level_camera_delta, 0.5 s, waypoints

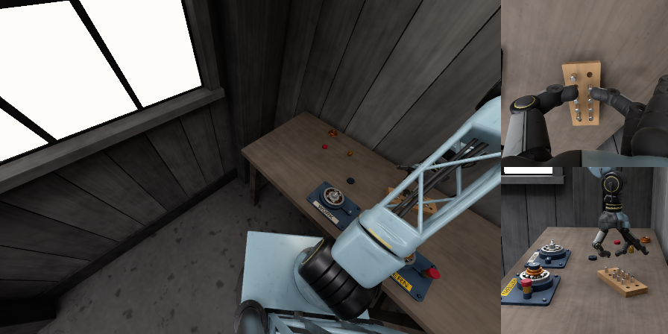R 772 742 400, -1 100 -1, 44 1 90, 19, tips 0 -22 158, 30 125 157, 0 20 160, -30 125 157. Base. Camera 1689, 0 81 58, 100 0 0

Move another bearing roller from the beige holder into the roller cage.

R531526502500502499501t500500499i500500500m500501499r500500500 B500500500
